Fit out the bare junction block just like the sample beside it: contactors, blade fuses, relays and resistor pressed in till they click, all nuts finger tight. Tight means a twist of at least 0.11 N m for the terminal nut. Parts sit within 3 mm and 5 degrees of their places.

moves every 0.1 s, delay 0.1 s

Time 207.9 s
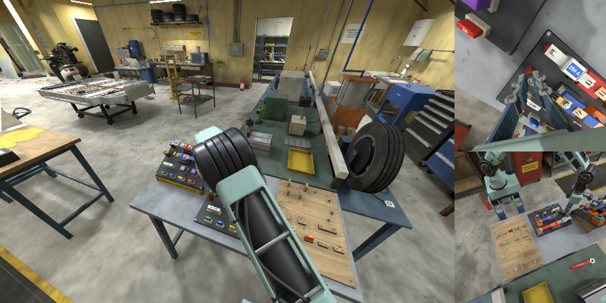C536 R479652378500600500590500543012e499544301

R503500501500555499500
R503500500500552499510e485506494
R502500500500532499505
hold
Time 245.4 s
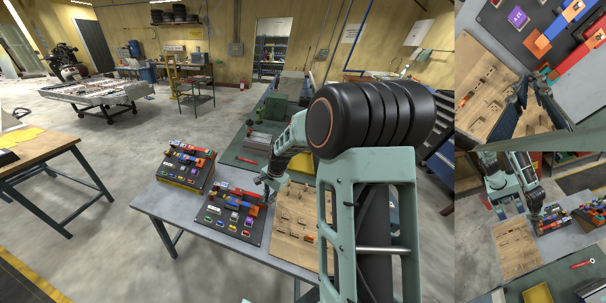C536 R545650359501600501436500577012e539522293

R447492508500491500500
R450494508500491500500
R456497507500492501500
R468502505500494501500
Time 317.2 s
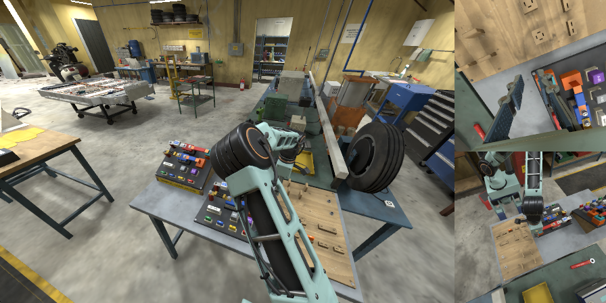C536 R564644369500600500457500410030e509544308

R554500488500479499500e533497510
R554500488500479499500e533500510
R555500488500479499500e537500509
R555500489500479500500e539500507
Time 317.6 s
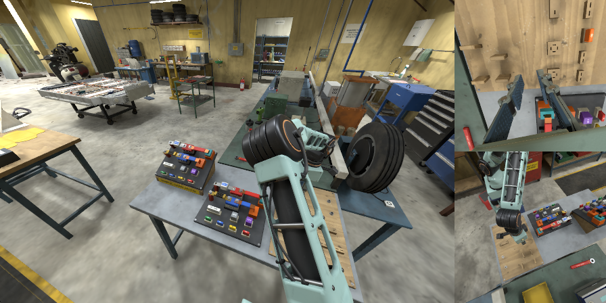C536 R591644364500600499490499400030e529542313

R554500489500479500500e540502506
R553503489500479499500e540504505
R552510489501479499500e540508505
R548518489501480500500e539513506
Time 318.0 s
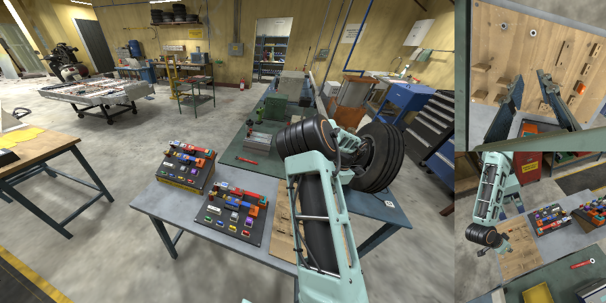C536 R611645359500600499519499402030e542543315

R538529492500481500500
R525536495500482499500
R512531497501487499500
R504521499501492499500
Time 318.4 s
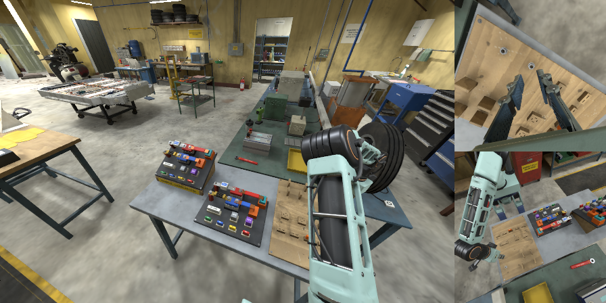C536 R628657356499600499546499411030e557551318

R501510500500496499500
hold
hold
hold
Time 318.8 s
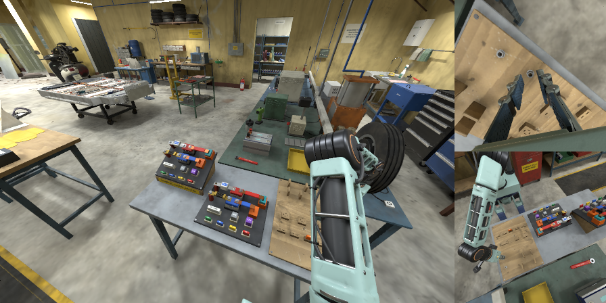C536 R629662356500600499553499415030e560553319

R500501500500505500500
R500501500500509500500
R499502500500510500500
R499504500500508500500
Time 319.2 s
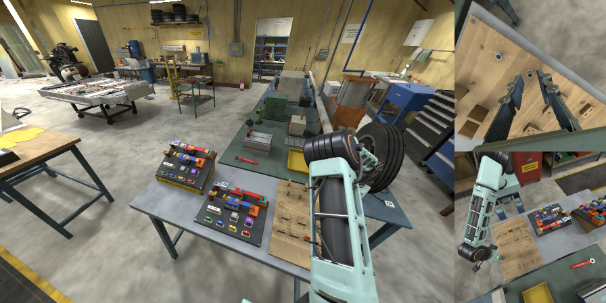C536 R629662356500600499546499411030e559553319

R500508500500505500500
R500510500
R500510500
R500508500
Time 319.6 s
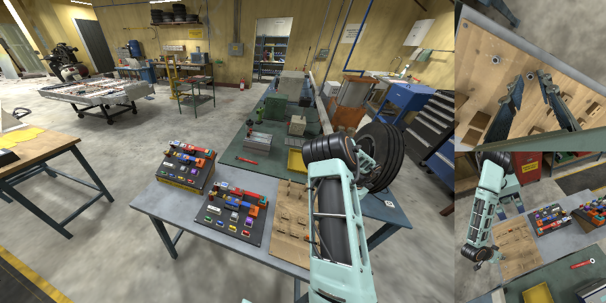C536 R629666355500600499540499408030e560556320

R500506501
R500503500
R500501500
hold
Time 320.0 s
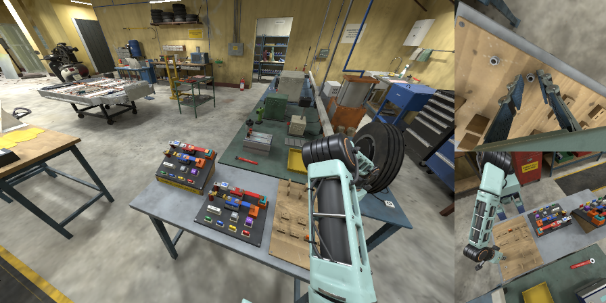C536 R629668356500600499540499408030e560556321

R500500500500500500470
hold
hold
hold
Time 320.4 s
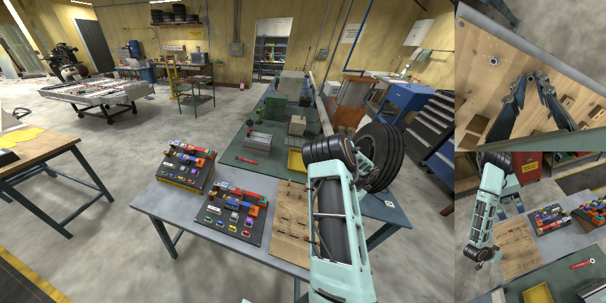C536 R629668356500600499540499408015e560556321

hold
hold
hold
hold
R500489500500498500500
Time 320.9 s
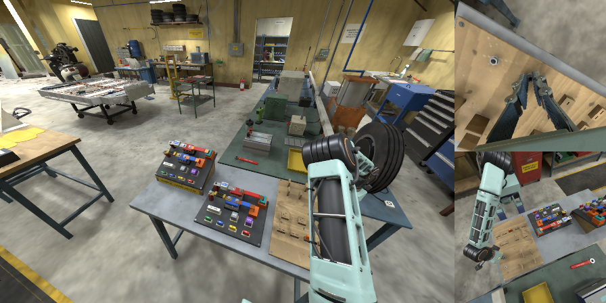C536 R629668356500600499540499408012e560556321

R497478501500494500500e494489495
R483472504500481500500e485481492
R466475508500466500500e478474489
R456482510500459500500e476474488
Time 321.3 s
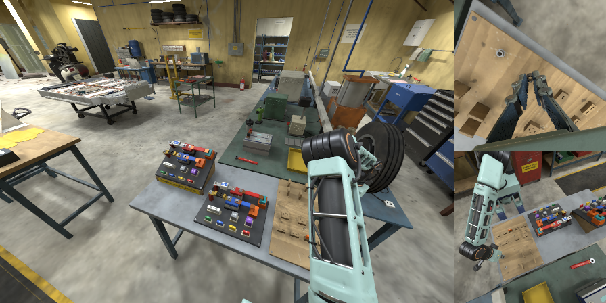C536 R626660356500600500552500415012e556551318

R451490511499458500500e476478488
R450494511499458500500e478481488
R450495511499458501500e480483488
R449495511500458501500e482485488
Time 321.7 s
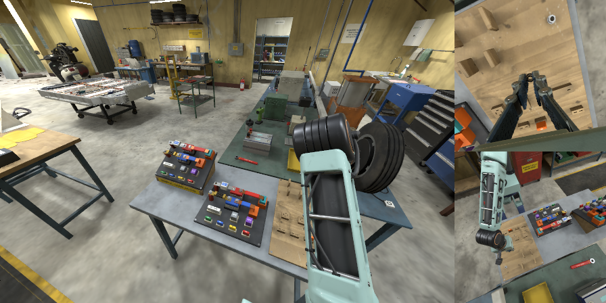C536 R603654362501600500595499470012e544539311

R450495512500459501500
R449495512499459500500
R450495512500459500500
R449495511500458501500
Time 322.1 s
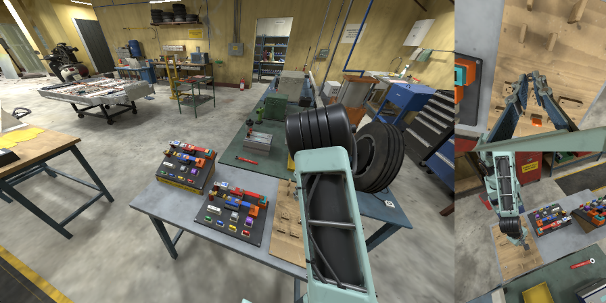C536 R584652366501600500597499524012e538534308

R449495511500458501500e487493492
R450495512500458501500
R449496512500458500500
R449495512500458500500
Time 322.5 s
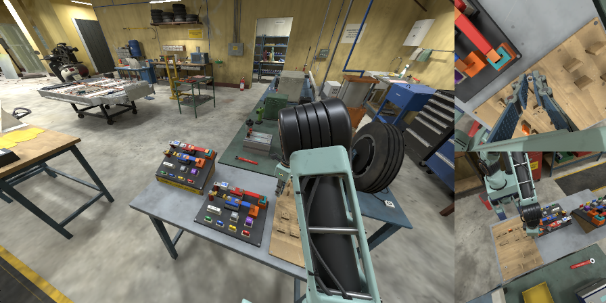C536 R561650371500600500563500577012e533531304

R449495512500458501500
R450496511500459501500e489501500
R450496511500459501500e488503501
R449495511501458500500
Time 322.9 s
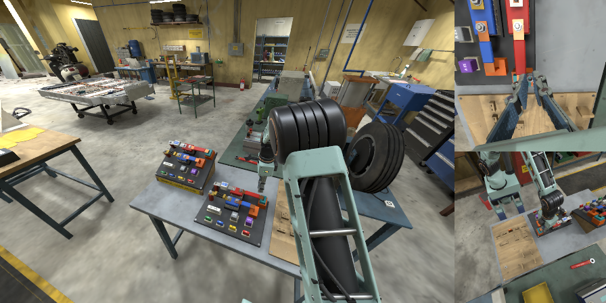C536 R539648376500600500505500600012e528531303

R451495512501459500500
R453497511500461501500
R458501509500466501500
R471504507500475501500
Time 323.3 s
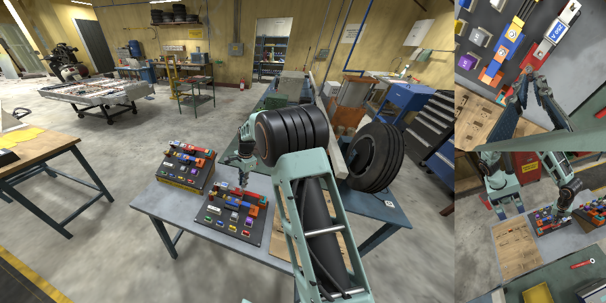C536 R515646382500600500440500580012e524535306

R483506504501484501500
R493506502501492501500
R499504500500498500500
hold
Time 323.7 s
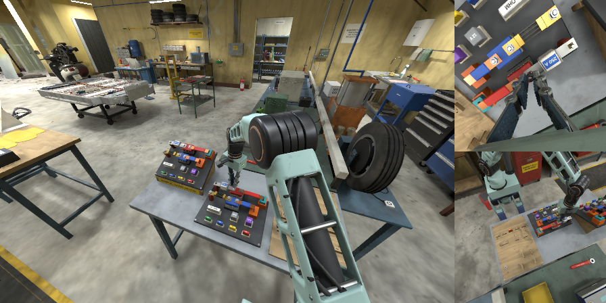C536 R508648383500600501425499566012e523536307

R500501500
hold
hold
R500502500
R501503500
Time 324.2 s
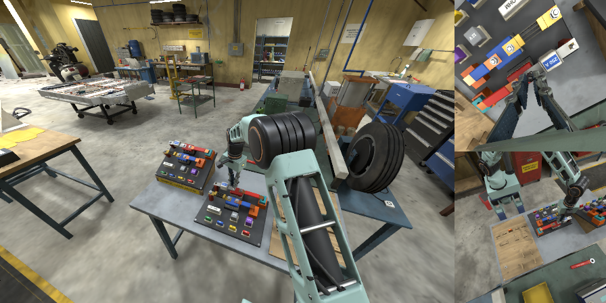C536 R509649383500600500425500566012e523537307

R501504500
R500504500
R500504500
R500503500
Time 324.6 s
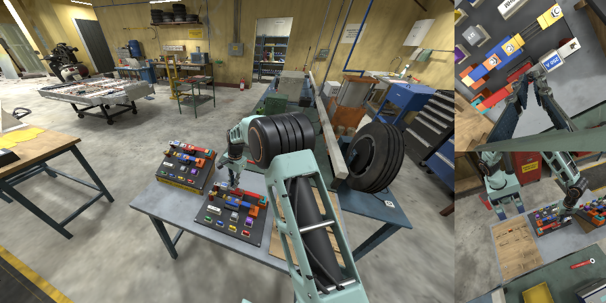C536 R509650383500600500425500566012e523538308

R500504500
R500504500
hold
hold
